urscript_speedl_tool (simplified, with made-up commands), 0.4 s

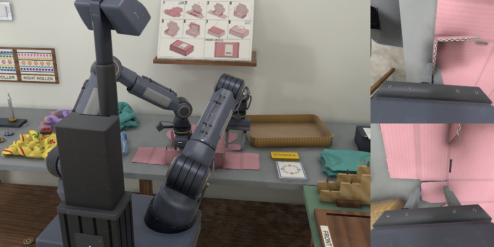R 205 777 1594, -7 99 -11, -100 -6 4, 57. L -16 773 1450, 1 100 1, 14 -2 99, 3. Base. Camera 801, 0 39 92, 100 1 0

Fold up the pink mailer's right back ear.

right: speedl(in_tool([0.030, 0.023, -0.062, 0.08, -0.12, -0.96]), a=5)
right: rq_move(126)
left: speedl(in_tool([0.000, 0.000, 0.000, 0.00, 0.00, 0.00]), a=5)
left: rq_move(254)
set_base([0.000, 0.000, 0.000])
